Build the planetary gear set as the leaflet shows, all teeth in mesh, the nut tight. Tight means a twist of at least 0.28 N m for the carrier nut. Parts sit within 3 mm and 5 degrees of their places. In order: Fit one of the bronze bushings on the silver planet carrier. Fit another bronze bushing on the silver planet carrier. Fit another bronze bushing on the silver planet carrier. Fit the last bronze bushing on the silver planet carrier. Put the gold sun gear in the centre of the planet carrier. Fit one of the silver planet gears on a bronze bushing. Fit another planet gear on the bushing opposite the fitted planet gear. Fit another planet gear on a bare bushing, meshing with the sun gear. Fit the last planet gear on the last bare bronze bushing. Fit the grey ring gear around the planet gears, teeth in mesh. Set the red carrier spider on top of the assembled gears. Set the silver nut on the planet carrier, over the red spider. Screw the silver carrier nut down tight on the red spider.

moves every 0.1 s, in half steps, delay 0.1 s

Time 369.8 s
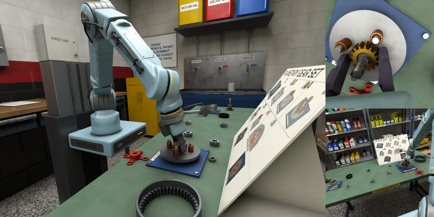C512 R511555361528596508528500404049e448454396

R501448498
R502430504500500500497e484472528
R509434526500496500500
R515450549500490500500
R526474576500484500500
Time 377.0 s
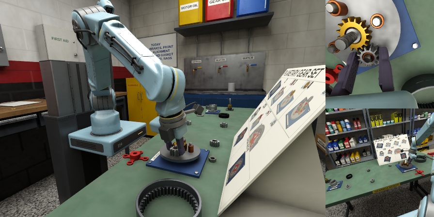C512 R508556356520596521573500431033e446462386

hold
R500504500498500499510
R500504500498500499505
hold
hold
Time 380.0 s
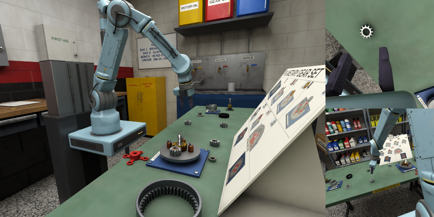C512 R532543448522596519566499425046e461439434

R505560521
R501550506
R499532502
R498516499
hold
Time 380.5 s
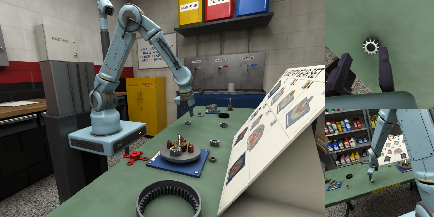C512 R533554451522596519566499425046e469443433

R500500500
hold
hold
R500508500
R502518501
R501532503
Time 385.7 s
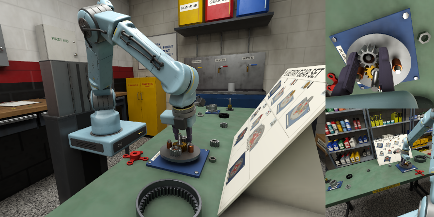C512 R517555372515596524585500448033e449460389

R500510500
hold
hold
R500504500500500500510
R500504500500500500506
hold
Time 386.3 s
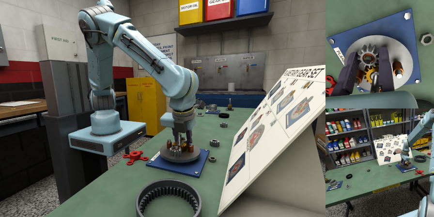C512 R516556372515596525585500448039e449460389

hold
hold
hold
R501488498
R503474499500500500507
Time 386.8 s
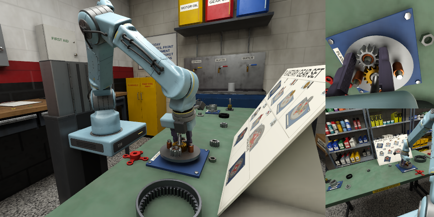C512 R517556372515596525585500448039e449460389

R507460505500502500500
R512454511
R527468531500506500500
R545488551501510498500e522492520
R561498566503512499500e534498521
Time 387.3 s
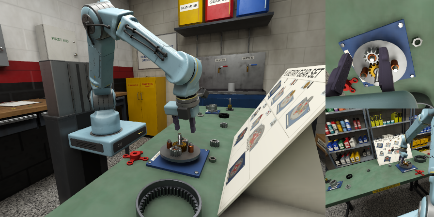C512 R523547379517596524583499444046e451456395

R565500571502514501500e544496528
R571500577500514500500e548496533
R569500576501514498500
R568500574501514498500
R571498577501514498500
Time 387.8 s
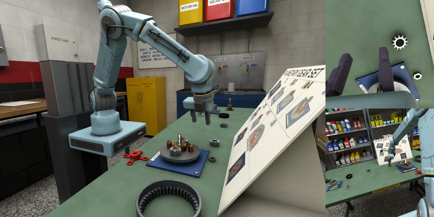C512 R542547399520595523574500433046e464455404

R571500577501514498500
R570500575501514498500
R570500575501514498500e551510540
R571500577500514500500e551512542
R569500576500514500500e552512545
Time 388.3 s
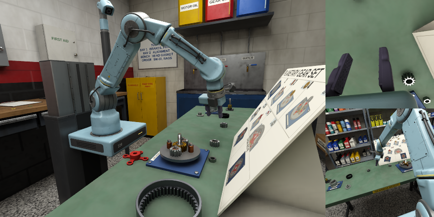C512 R561547421524595520565500424046e479457416

R566504574501514498500
R554514559501512498500
R542528545501508498500
R523532523
R507526507498502499500
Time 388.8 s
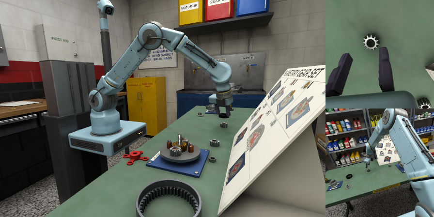C512 R574552435526595519557500418046e490462425

R499514502
hold
hold
hold
hold
R501508498
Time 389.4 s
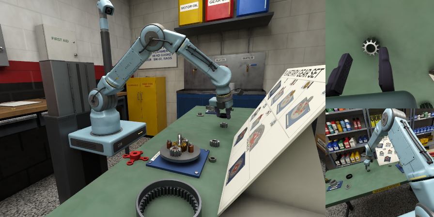C512 R574554435527595518557500418046e491463426

R501520498
R502532501500498500500
R501540503
R499536502
R498524503
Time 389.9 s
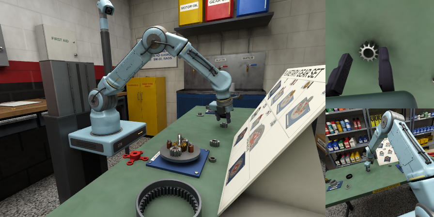C512 R574561435527595518558500418046e494467425

R498512503
hold
hold
R500498500500500500460
R500498500500500500460
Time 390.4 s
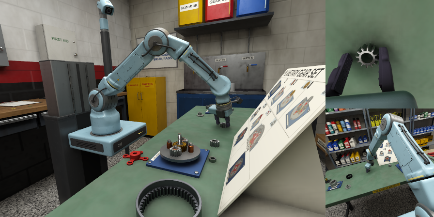C512 R574563436527595518558500418046e495467425

R500500500500500500460
R500500500500500500463
hold
hold
hold
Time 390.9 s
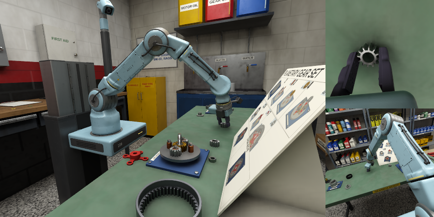C512 R574563436527595518558500418033e494467425

hold
R500488500
R500472500
R500446500e481480499
R498426499
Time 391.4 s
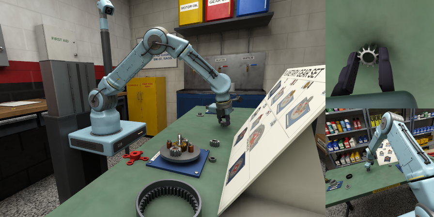C512 R574559436527595518558500418032e492464425

R487418487500504500500
R475424476500510500500
R453450456502520501500
R434476438502526501500
R425490429500528500500
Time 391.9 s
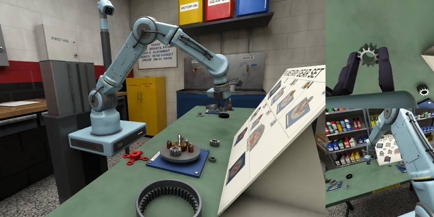C512 R566541428528595516548500412032e479453425

R423494428500530500500
R423496428500530500500e443468488
R423496428500530500500e443472488
R425496429500530500500e447476493
R423494428499530502500e449478497
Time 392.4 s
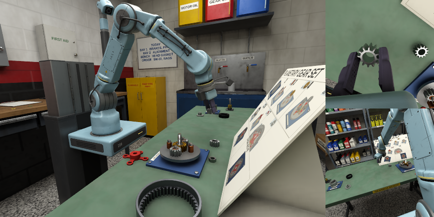C512 R545540408532594507522500402032e463444422

R423494428499530502500
R423496428500530500500
R423496428500530500500
R423494428500530500500
R425496429500530500500
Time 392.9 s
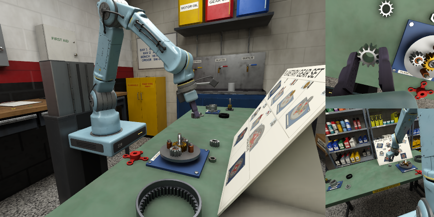C512 R524539388533594497493500400032e451439421

R423496428500530500500
R427498430500528500500
R427502433500528500500e470498484
R442522446500522500500
R463540465500514500500
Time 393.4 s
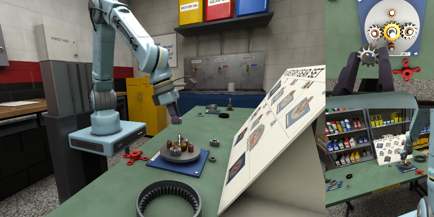C512 R503539369531594489466500406032e443438418

R484540484
R495528497499502502500
R499516502
hold
hold
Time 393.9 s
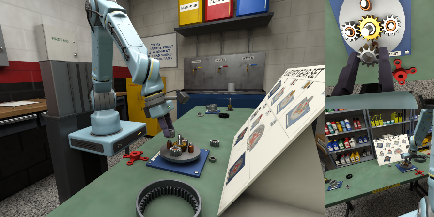C512 R500547366530595487462499408032e445441414

hold
R499508497
R499516497
R499520497
R500520500
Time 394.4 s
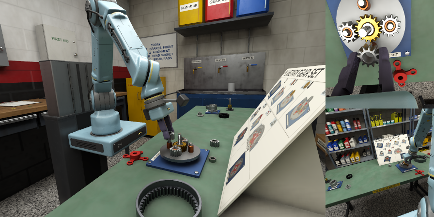C512 R500549366530595487462499408032e446442412

R500522500
R500524500
R500522500
R500520500
R500512500
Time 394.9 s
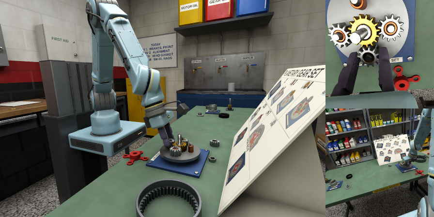C512 R500555365530595487462499408032e448445408

hold
hold
R500502500500500500510
R500502500500500500506
R500502500
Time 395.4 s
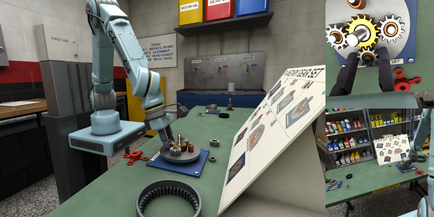C512 R500556365530595487462499408041e448445408

hold
hold
hold
R498488499
R499474497
R499450497
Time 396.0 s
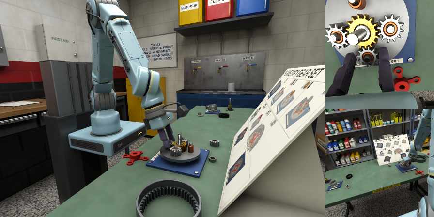C512 R500553365530595487462499408039e447444410

R504432501500498500508
R523432509500494500500e486480531
R545448516502486501500e499490519
R568472525502478501500
R588490534500472500500
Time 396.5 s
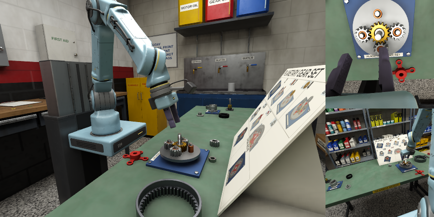C512 R509539369531595491472500404047e446440416

R597500535500468500500
R597502535500468500500
R594502536500468500500
R594504536499468502500
R577520529499474502500
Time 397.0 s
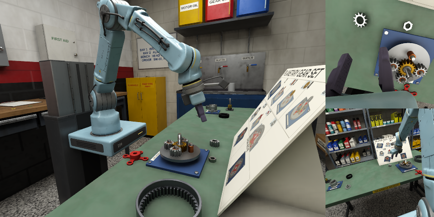C512 R535539378531595500502500400047e460447413

R557536522500482500500
R535552512501490498500e531534473
R514558505500496500500e521530473
R502548501500498500500
R502530501
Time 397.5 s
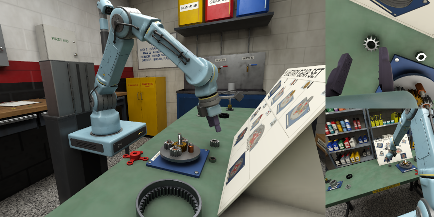C512 R544552382530595503511500401047e469455408

R500516500
hold
hold
hold
R500508500
R500518500
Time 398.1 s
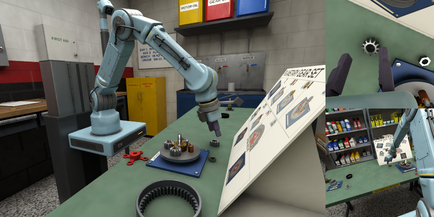C512 R544554382531595503511500401047e470456407

R500532500
R499538502500498500500
R498534503
R501522503
R501512503
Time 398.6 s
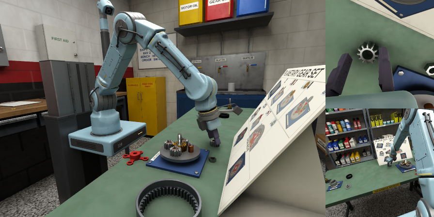C512 R544562382531595504512500401047e472460405

hold
hold
R500498500500500500460
R500500500500500500460
R500500500500500500460
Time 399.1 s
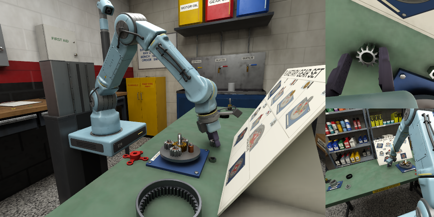C512 R544563383531595504512500401042e473460405

R500500500500500500463
hold
hold
hold
hold
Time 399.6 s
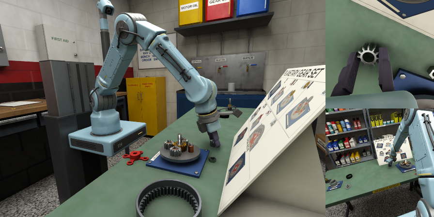C512 R544563383531595504512500401032e473460405

R500488500
R498474499
R493452493500504500500
R485436487500510500500
R466440472500520500500
